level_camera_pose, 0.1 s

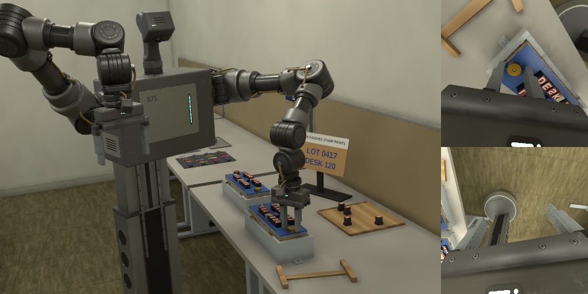R -257 322 1197, 0 100 0, -79 0 -61, 110. L 176 644 1441, 0 100 0, -77 0 63, 36. Base. Camera 750, -2 26 97, 100 6 0
R436580549500600500421500439110 L544661610500600500423500563036 B500500500

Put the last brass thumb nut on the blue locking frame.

L544653610
